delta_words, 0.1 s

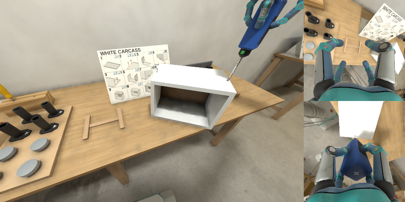R 299 26 343, -3 100 2, 82 1 58, 34, tips 0 -23 122, 27 0 122, 0 25 122, -21 0 121. L -370 42 223, 10 82 57, 12 -57 81, 70, tips 0 41 123, 42 0 123, 0 -42 123, -41 0 123. Base. Head -15 42. Camera 428, 0 67 74, 100 0 0

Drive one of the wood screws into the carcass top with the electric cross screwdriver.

R right 1 down 13 tipnear 1 cw 1 close 14t500538469i451500454m500452454r545500454 L right 1 away 1 tipaway 0 open 1t500500500i500500500m500500500r500500500 B500500500 E501500
